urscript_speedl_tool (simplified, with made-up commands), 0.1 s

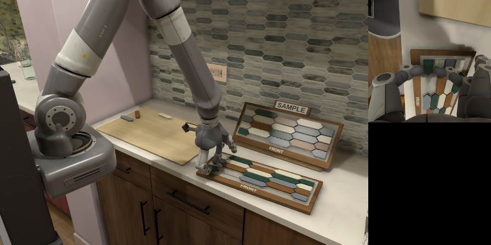R 78 592 889, 7 99 10, 55 -13 82, 20, tips 0 -25 158, 30 112 168, 0 19 160, -30 111 167. Base. Camera 620, -1 43 90, 100 3 0

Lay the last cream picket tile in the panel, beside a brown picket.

speedl(in_tool([0.075, 0.059, -0.043, 0.00, -0.01, 0.04]), a=5)
rq_move(193)
set_thumb([0.000, -0.016, 0.001])
set_index([0.000, 0.047, -0.042])
set_middle([0.000, 0.026, 0.000])
set_ring([0.000, 0.042, -0.031])
set_base([0.000, 0.000, 0.00])
